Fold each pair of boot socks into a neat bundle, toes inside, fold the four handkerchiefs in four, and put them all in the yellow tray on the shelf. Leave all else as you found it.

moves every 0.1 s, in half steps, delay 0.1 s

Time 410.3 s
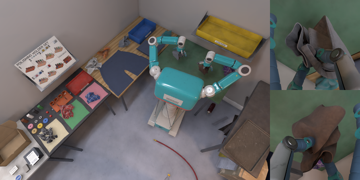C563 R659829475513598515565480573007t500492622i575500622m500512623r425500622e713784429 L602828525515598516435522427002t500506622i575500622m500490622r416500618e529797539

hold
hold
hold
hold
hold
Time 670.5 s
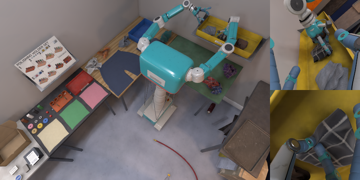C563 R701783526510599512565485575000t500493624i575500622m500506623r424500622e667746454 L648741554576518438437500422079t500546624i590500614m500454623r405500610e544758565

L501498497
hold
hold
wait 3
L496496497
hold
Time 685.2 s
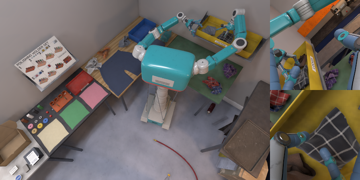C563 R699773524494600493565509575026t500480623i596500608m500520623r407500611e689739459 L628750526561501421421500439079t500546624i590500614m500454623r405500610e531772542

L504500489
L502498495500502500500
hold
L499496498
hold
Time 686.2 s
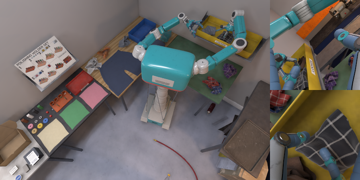C563 R699776524493599492565511575026t500480623i596500608m500520623r407500611e689740459 L629750525560500420420500440079t500546624i590500614m500454623r405500610e533772541

R498514496
hold
hold
R499498498
R499502498
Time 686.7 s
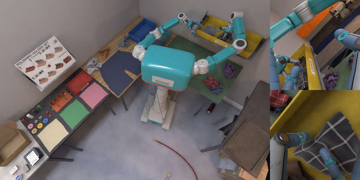C563 R698779524493599492565511575026t500480623i596500608m500520623r407500611e690741458 L629750525560500420420500440079t500546624i590500614m500454623r405500610e533772541

R499504498
R498506496
R498508496
R498508496501500502500
R498508496
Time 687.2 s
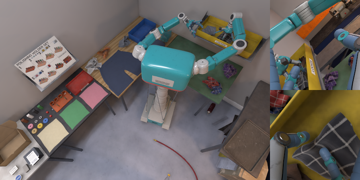C563 R698782524493599492565511575026t500480623i596500608m500520623r407500611e690742458 L629750525560500420420500440079t500546624i590500614m500454623r405500610e533772541

R501508497
R501504497
R499500498
hold
hold
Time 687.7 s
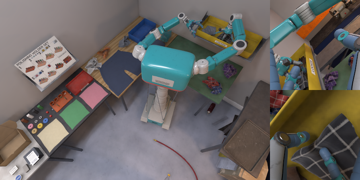C563 R698783524492599492565511575026t500480623i596500608m500520623r407500611e691743458 L629750525560500420420500440079t500546624i590500614m500454623r405500610e533772541

Rt500505500m500495500r497500497
hold
R498498496t500505500m500495500
Rt500505500m500495500
Rt500505500m500495500
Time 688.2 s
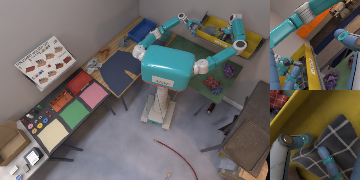C563 R698784524493599492565511575016t500485623i596500608m500515623r407500611e691743457 L629750525560500420420500440079t500546624i590500614m500454623r405500610e533772541

Rt500505500m500495500
R498498496t500505500m500495500
Rt500505500m500495500
R498498496501500497500t500505500m500494500
Rt500505500m500494500
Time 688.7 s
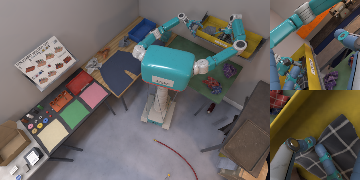C563 R698784524493599492565511575003t500493623i596500608m500509624r407500611e691743457 L629750525560500420420500440079t500546624i590500614m500454623r405500610e533772541

Rt500505500m500493502
Rt500506499m500492500
Rt500505497m500491496r497500497
Rt500510494i498500502m500483492r498500499
Rt500515491i495500504m500476487r501500501
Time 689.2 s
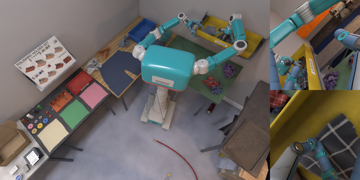C563 R698784523494600492565510575000t500496625i596500608m500505627r407500612e691743457 L629750525560500420420500440079t500546624i590500614m500454623r405500610e533772541

Rt500517489i493500505m500473483r504500503
Ri495500504m500473483r506500505
Ri495500504
Ri494500504m500473483r505500504
hold
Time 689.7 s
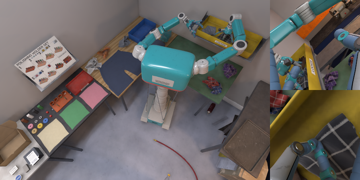C563 R698784523494599492565510575000t500498624i589500615m500504627r412500615e691743457 L629750525560500420420500440079t500546624i590500614m500454623r405500610e533772541

Ri494500504
Ri494500503
Ri494500503
Ri496500502
Ri496500502
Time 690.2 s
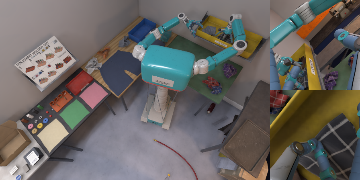C563 R698784524494599492565510575000t500498624i579500620m500504627r416500618e691743457 L629750525560500420420500440079t500546624i590500614m500454623r405500610e533772541

hold
Ri497500501
hold
hold
hold
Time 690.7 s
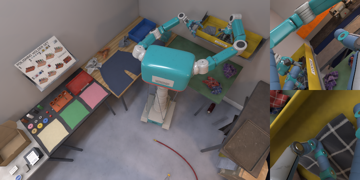C563 R698784524494599492565510575000t500498624i575500622m500504627r416500618e691743457 L629750525560500420420500440079t500546624i590500614m500454623r405500610e533772541

hold
hold
hold
hold
hold
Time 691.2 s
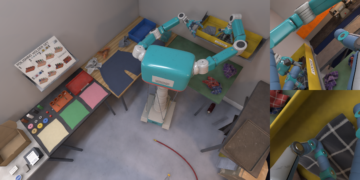C563 R698784524494599492565510575000t500498624i575500622m500504627r416500618e691743457 L629750525560500420420500440079t500546624i590500614m500454623r405500610e533772541

hold
hold
hold
hold
hold
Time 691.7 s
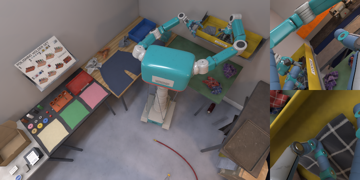C563 R698784524494599492565510575000t500498624i575500622m500504627r416500618e691743457 L629750525560500420420500440079t500546624i590500614m500454623r405500610e533772541

hold
hold
hold
R499496498
R499492498t500509493i504500498m500481488r497500498
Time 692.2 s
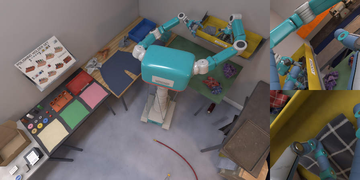C563 R698784524494599492565510575000t500498624i575500622m500504627r416500618e691743457 L629750525560500420420500440079t500546624i590500614m500454623r405500610e533772541

R499488498502500499500t500490500i513500493m500500496r493500495
R500484500504502498500t500482500i517500490m500519496r489500491
R503480501505502497500t500482500i515500491m500523497
R503478501504500496500t500484500i511500492r493500494
R501476502504500496500
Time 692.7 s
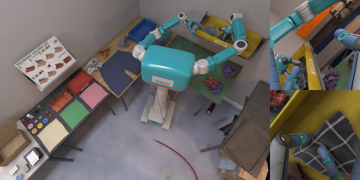C563 R699781524495600494566508575019t500482623i591500613m500515623r409500613e691742456 L629750525560500420420500440079t500546624i590500614m500454623r405500610e533772541

R501474502504500496500
R503474501505500497500t500499500i501500499
R503476501505500497500r497500497
R503478501
R500482500503500496500
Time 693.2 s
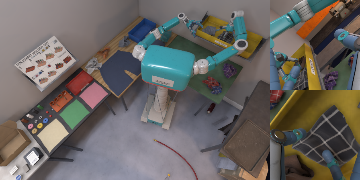C563 R700775525498600499566502575040t500473623i596500609m500527623r406500610e691740456 L629750525560500420420500440079t500546624i590500614m500454623r405500610e533772541

R498488501r498500498
R499490498
hold
hold
R499498498
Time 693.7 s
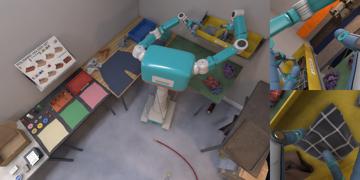C563 R700773525500600500566500575040t500473623i596500609m500527623r406500611e690739456 L629750525560500420420500440079t500546624i590500614m500454623r405500610e533772541

hold
Rt500505500m500496500
R504498503t500504499m500496499r498500498
R508498507t500508497i498500502m500489496r500500499
R515500517t500502499i500500499m500498499r498500498
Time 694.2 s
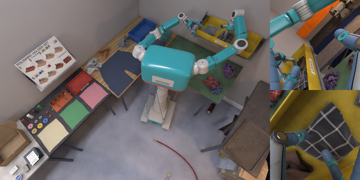C563 R700773526500600500566500575033t500477623i596500609m500523623r407500611e690739457 L629750525560500420420500440079t500546624i590500614m500454623r405500610e533772541

R522502525t500505498i499500501m500493498r498500498
R525506528t500498501i501500499m500502502r496500496
R525512528502498499500t500502500i501500499m500497500r497500497
R518520518t500497502i502500498m500504502r496500496
R508528507i503500498m500503501
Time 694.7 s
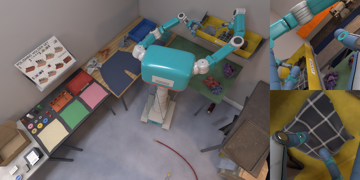C563 R706775532499600500566500575025t500480622i594500610m500519622r408500612e686740465 L629750525560500420420500440079t500546624i590500614m500454623r405500610e533772541

R503532501i503500497
R500532500i502500498e505510497
R500522500
R499514498
hold
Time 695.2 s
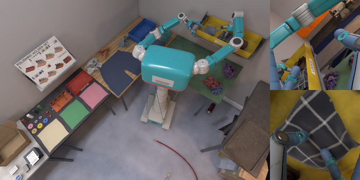C563 R707784534500600500566500576030t500478623i596500608m500522623r408500612e687743465 L629750525560500420420500440079t500546624i590500614m500454623r405500610e533772541

hold
R499496498
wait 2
R499498498
R499500498
R499506498
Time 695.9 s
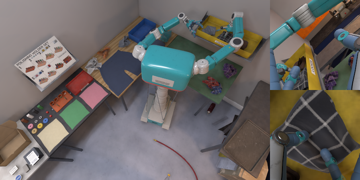C563 R707785534500600500566500576030t500478623i596500608m500522623r408500612e687744465 L629750525560500420420500440079t500546624i590500614m500454623r405500610e533772541

R499508498
R499508498
R499508498
R498508496
R498504496
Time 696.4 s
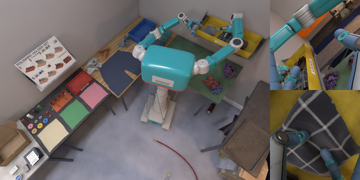C563 R707787534500600500566500576030t500478623i596500608m500522623r408500612e688745465 L629750525560500420420500440079t500546624i590500614m500454623r405500610e533772541

R499502498
hold
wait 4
R498498496
hold
R501500497
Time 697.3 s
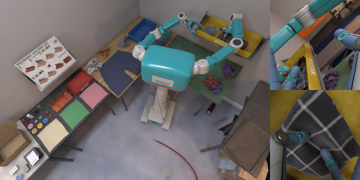C563 R707789534500600500566500576030t500478623i596500608m500522623r408500612e688746465 L629750525560500420420500440079t500546624i590500614m500454623r405500610e533772541

hold
R499500498
R499500498499500498500
hold
hold
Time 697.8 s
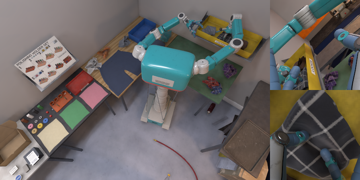C563 R707789534500600500566500575030t500478623i596500608m500522623r408500612e688746465 L629750525560500420420500440079t500546624i590500614m500454623r405500610e533772541

hold
Rm500500501
R500498500
R503498505
R507498510
R511500512
R514500515
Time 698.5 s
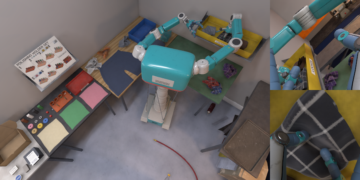C563 R708789535500600500566500576030t500478623i596500608m500521623r408500612e687746467 L629750525560500420420500440079t500546624i590500614m500454623r405500610e533772541

R513498518501500502500m500501500
R513498516
R510498511
R505498506
R504498503m500502500
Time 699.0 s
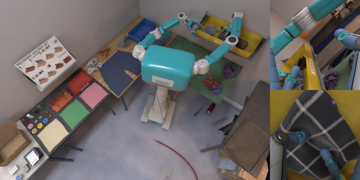C563 R711790539499600500566500575029t500478623i596500608m500521623r408500612e682747474 L629750525560500420420500440079t500546624i590500614m500454623r405500610e533772541

hold
hold
hold
R499492498502500499500t500497500m500505501
R498486496504502496500m500506501
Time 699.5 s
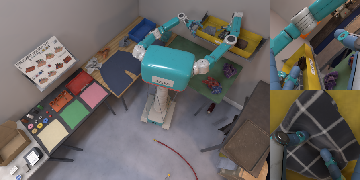C563 R712790540499600500566500575030t500478623i596500608m500522623r408500612e681747476 L629750525560500420420500440079t500546624i590500614m500454623r405500610e533772541

R497474495507502492500
R496464491509500491500m500501500
R492454488512500489500m500499500
R488450486517500485500
R487454482523500479500
